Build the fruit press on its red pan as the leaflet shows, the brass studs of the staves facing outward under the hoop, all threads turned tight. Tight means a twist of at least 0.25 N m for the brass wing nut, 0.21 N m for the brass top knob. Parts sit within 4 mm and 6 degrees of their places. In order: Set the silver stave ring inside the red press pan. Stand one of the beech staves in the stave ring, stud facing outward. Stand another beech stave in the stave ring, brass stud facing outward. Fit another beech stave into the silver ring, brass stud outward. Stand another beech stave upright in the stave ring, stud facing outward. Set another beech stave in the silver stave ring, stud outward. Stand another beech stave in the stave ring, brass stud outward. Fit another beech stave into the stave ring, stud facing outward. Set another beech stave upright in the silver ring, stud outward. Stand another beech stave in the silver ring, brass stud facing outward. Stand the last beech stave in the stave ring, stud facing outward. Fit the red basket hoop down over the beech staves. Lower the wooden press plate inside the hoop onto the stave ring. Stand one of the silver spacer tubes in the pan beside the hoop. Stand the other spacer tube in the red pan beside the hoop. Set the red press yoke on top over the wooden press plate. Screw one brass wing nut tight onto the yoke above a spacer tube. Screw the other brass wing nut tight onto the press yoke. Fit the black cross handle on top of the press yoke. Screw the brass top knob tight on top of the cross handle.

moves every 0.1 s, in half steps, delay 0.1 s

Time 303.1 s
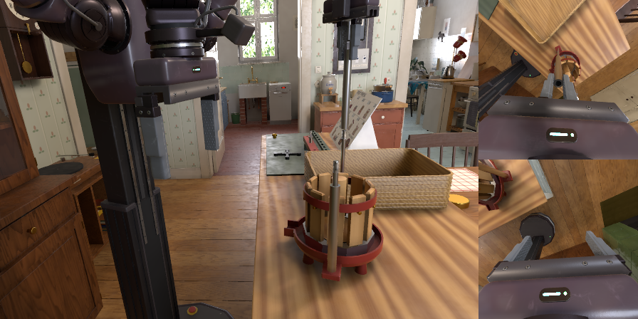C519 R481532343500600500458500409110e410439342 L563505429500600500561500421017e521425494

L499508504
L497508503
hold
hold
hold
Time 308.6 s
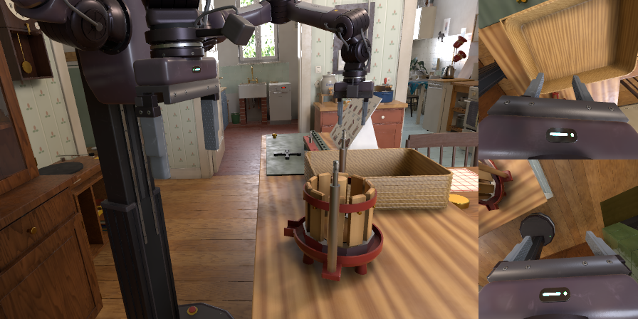C519 R481532343500600500458500409110e410439342 L588556481500600500591500458057e538458530

L514570603501480498500e490554547
L506562608501484498500e485552550
L500552613500486500500
L494542619500486500500
L488536619501488498500
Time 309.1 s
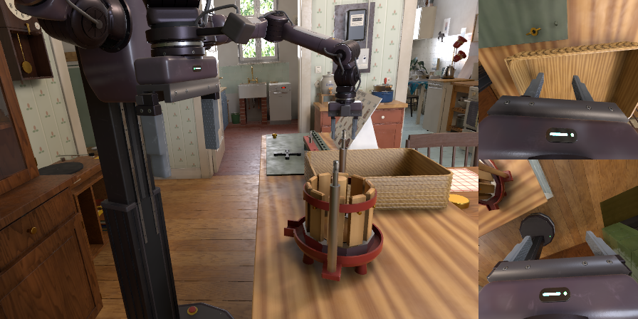C519 R481532343500600500458500409110e410438342 L591574511499600500597501474057e534472545

L485526620501490498500
L482522623500492500500
L480518622500492500500
L478516622500492500500e466520537
L476514621500492500500
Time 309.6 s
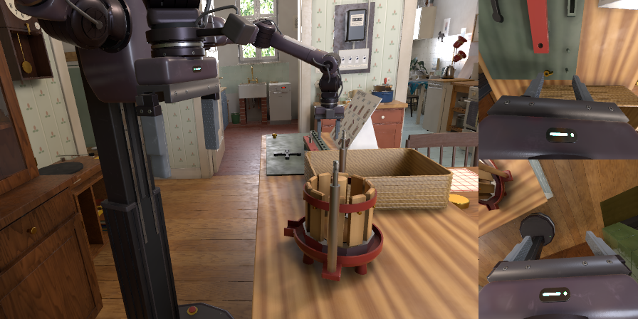C519 R481532344500600500458500409110e410438342 L587581546500600500599500483057e524476559

L476510621501492498500
L477510619501492498500
L474512616500492500500
L477508600500494500500
L483508577501496498500
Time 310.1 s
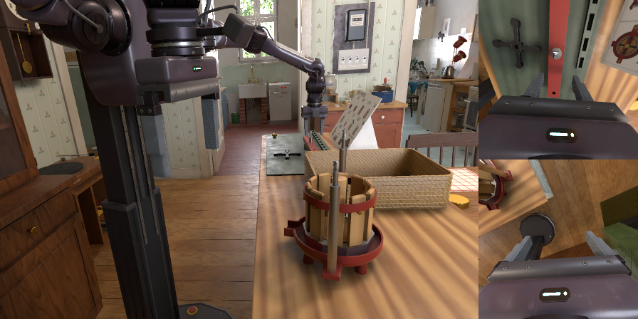C519 R481532344500600500458500409110e410439342 L581585579500600500600500491057e516480566

L488512545
L493514521
L496508505502500501500
L496502499
L496498499
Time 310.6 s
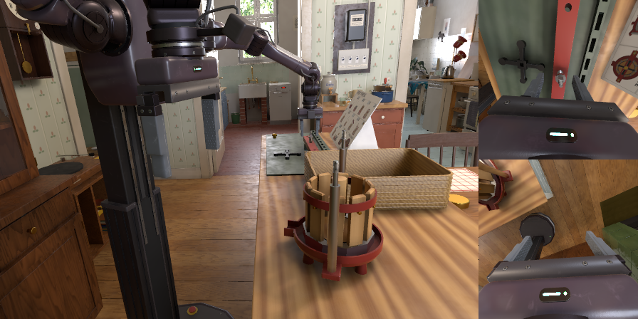C519 R482532344500600500458500409110e410439342 L580589588500600500600500492057e517482565

hold
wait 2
L497498497
L496496492
hold
hold
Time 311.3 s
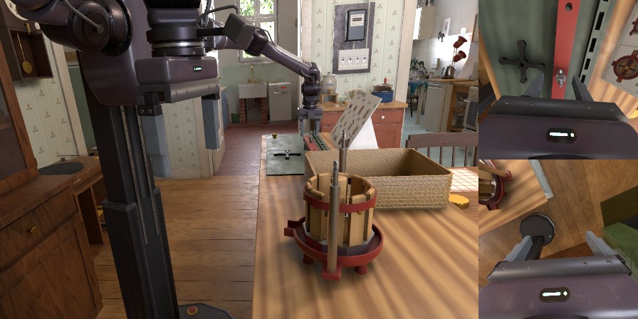C519 R482532344500600500458500409110e410439342 L579589588500600500600500492057e517482565

hold
L500510500
L503526499
L505542498
L503550497
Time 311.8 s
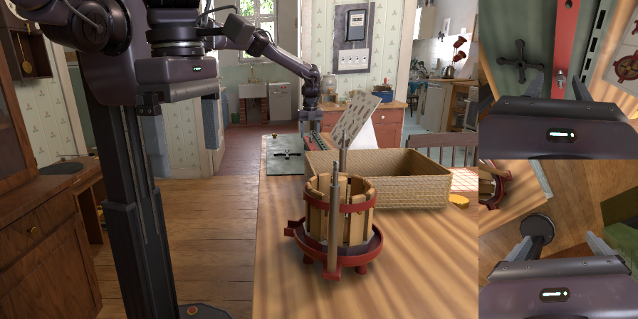C519 R481532344500600500458500409110e410439342 L580592587500600500600500492057e518483564

L501544498
L498530499
L496514499
hold
hold
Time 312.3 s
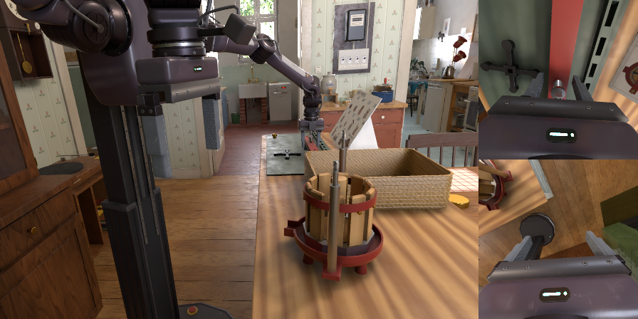C519 R482532344500600500458500409110e410439342 L581602587500600500600500492057e522490559

hold
L498498499500500500460
L498498499500500500460
L496496499500500500460
L496496499500500500460
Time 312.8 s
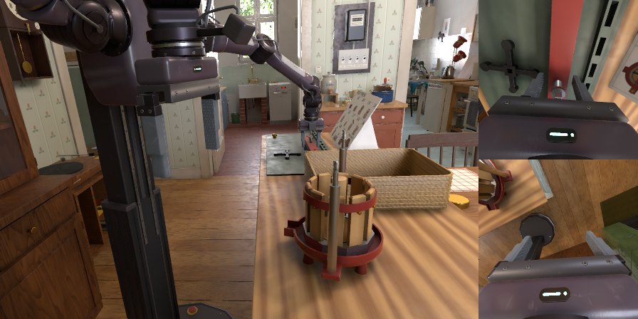C519 R482532344500600500458500409110e410439342 L581602587500600500600500492053e522490559

L496498499500500500461
hold
L496496499
L499484497
L501468492
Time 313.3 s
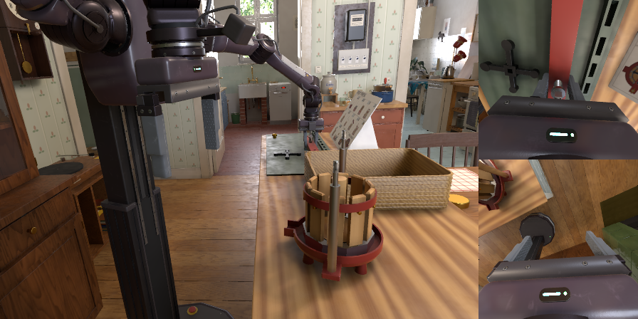C519 R482532344500600500458500409110e410440342 L581602587499600500600501491036e522489559

L511452474
L522442450501500498500
L533426425501502498500
L541420408498504499500
L542422398498504499500
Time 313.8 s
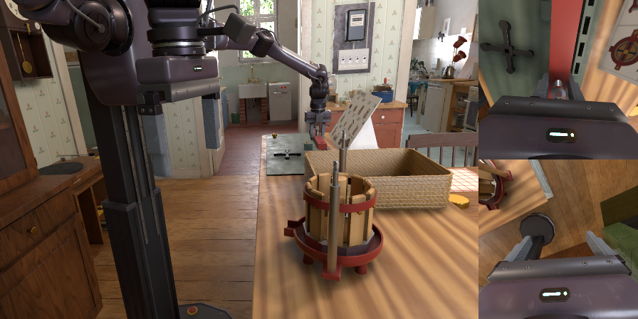C519 R482532344500600500458500409110e410440342 L587589575500600501600500491036e522483561

L541428396
L538430393498504499500
L531432390498506499500
L522436385
L513442379500504500500
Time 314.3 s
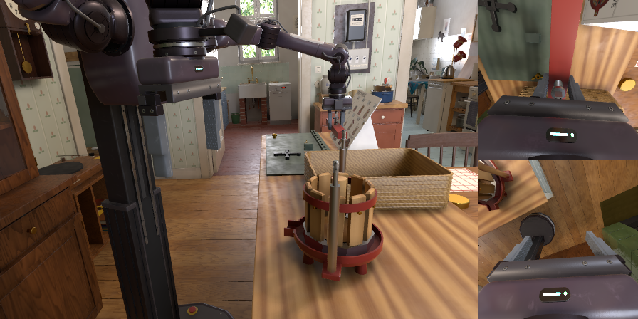C519 R482532344500600500458500409110e410440342 L598572546500600500599500487036e527477555

L501450377500506500500
L491456376498508499500
L482462377498508499500e522482461
L476464377500508500500e525474454
L471460379500508500500e527476448
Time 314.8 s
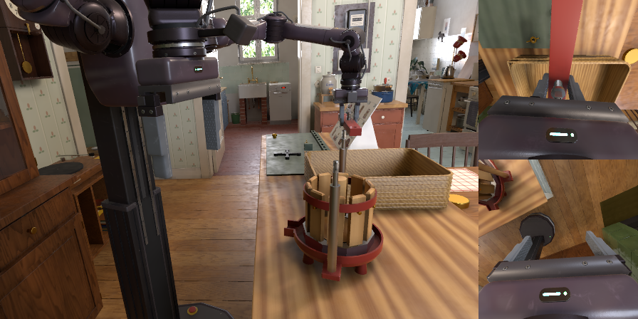C519 R482532344500600500458500409110e409440342 L597562512500600500598500481036e533473546

L471454377498508499500e524464443
L478446384498508499500e524458432
L484434388500508500500e521454423
L488426390500508500500e516448414
L489422392501508498500e511450410
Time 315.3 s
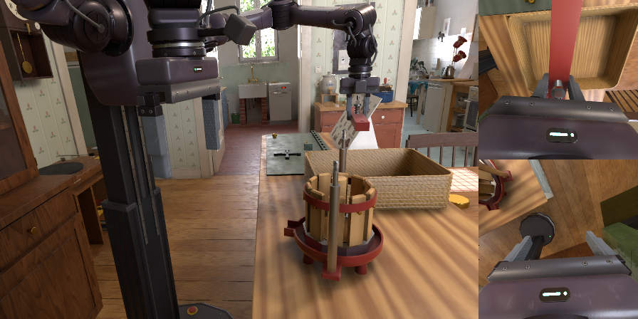C519 R482532344500600500458500409110e409440342 L592549479499600500597501474036e538463531

L481428391499508497500e505452408
L469438389498508499500e499456408
L458452390500506500500e492462408
L448466388500506500500e489472411
L439480391e489488418
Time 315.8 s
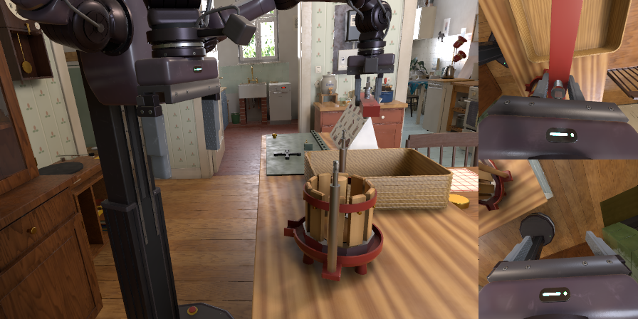C519 R481532343500600500458500409110e409439342 L583534445500600501595500468036e538449504

L434488394498504499500e490500420
L429496396498506499500e486502419
L427502400e478496414
L425506401500504500500e474502412
L429508407500504500500e473514414
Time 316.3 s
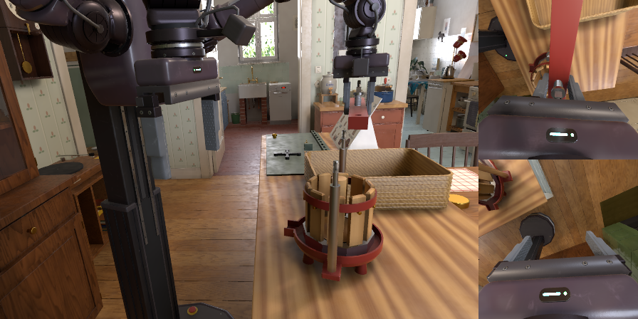C519 R481532343500600500458500409110e409440342 L563535415500600501593500464036e533448483

L436510422e475520427
L449512441498502499500e478518443
L469512468e486516461
L486512491e493516476
L497504503e496510486
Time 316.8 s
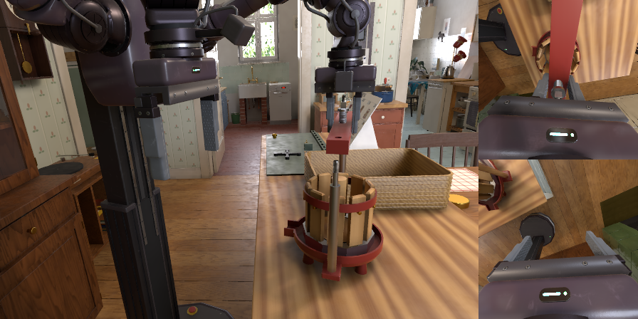C519 R481532343500600500458500409110e409439342 L552540400500600500593500463036e529452471

Le495504490
hold
L496492505
L497494503
L496502505
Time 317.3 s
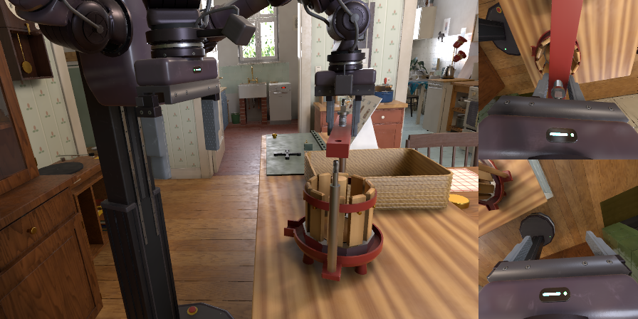C519 R481532343500600500458500409110e409440342 L552541400500600500593500463036e529453470

L497508508
L497504508
hold
hold
hold
hold
